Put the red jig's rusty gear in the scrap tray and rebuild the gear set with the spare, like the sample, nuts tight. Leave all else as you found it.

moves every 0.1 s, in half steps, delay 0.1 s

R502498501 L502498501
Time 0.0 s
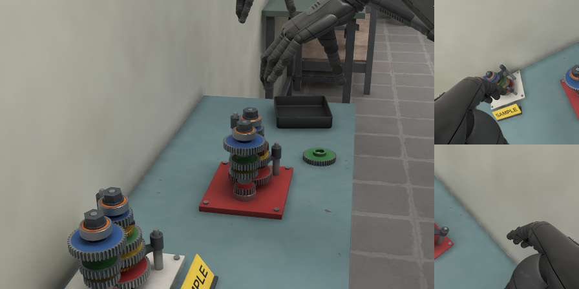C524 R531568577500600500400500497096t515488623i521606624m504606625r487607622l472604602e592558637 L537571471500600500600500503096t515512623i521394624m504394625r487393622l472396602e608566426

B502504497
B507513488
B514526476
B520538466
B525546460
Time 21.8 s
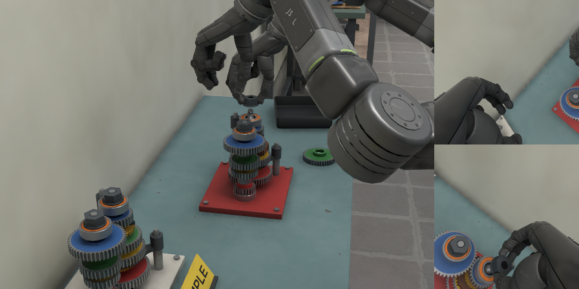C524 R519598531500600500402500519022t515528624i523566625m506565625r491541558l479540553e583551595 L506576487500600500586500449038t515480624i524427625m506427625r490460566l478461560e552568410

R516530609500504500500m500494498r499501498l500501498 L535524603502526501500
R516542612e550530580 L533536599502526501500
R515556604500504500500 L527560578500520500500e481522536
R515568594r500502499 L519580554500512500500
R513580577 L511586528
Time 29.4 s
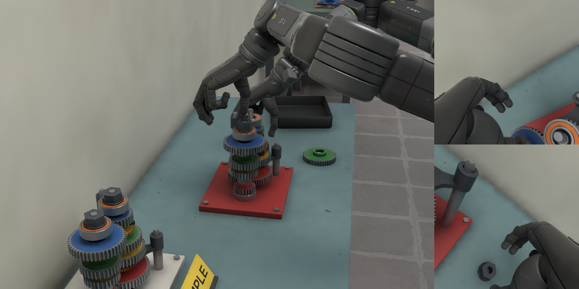C524 R524635570500600500403500522056t515511625i524582625m506582625r490540566l478539559e600573624 L504605517500600500599500485043t522482624i524424625m506424625r490459566l479460560e548552436

L502496474500536500500t495498500
L516498475500536500500t492502501
L526500482500536500500t493506501
L536500495500536500500t495509501
L541500505501536498500t497512501
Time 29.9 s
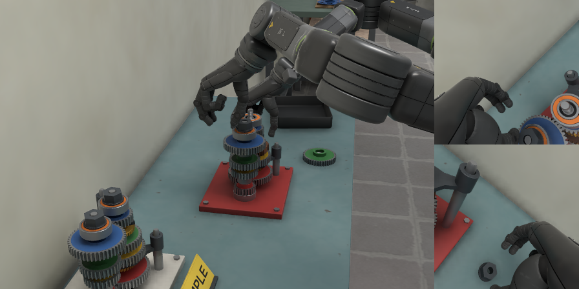C524 R524635570500600500402500522056t515511625i524582625m506582625r490540566l478539559e600573624 L505604512499600500590501456034t514472623i524424625m506424625r490459566l479460560e549555425

L540500520501532498500t500514502
L532498531501524498500t504512502
L516498539500514500500t507507501
L500498540t509502501
L484498531t508497500
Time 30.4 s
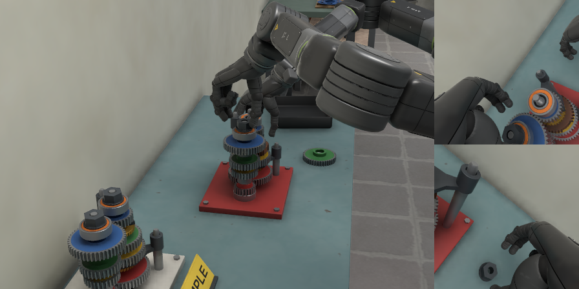C524 R524635570500600500403500522056t515511625i524582625m506582625r490540566l478539559e600573624 L512604518500600499579500439055t512494625i524424625m506424625r490459566l479460560e548557426

L473498520t506492500e493500522
L466498502t503488500e496504509
L466496485t499486500e498508496
L476496469t495487499e502510481
L487498460t493492499e507506470
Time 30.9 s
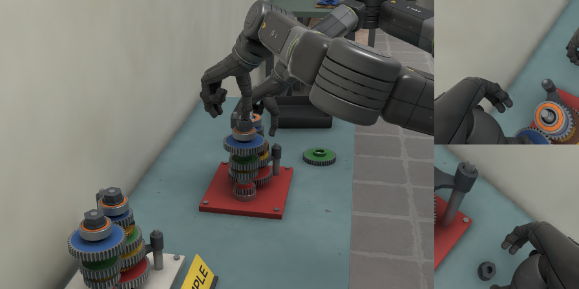C524 R524635571500600500403500522056t515511625i524582625m506582625r490540566l478539559e600572624 L506604521500600500579500439044t526483625i524424625m506424625r490459566l479460560e547558429

L505500459t490498500e511502466
L523500465t489504500
L534500481t490510501
L540500497t494516502
L535500516t499517503
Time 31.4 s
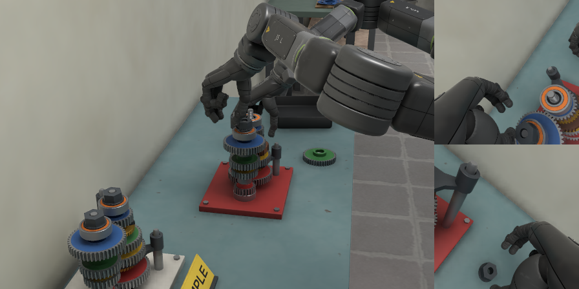C524 R524635570500600500402500522056t515511625i524582625m506582625r490540566l478539559e600573624 L509604513499600500579500439034t507473622i524424625m506424625r490459566l479460560e550558422

L527500530t504516502
L511498538t509510502
L494498538t512503501
L478498526t511496501
L468498513t508490500
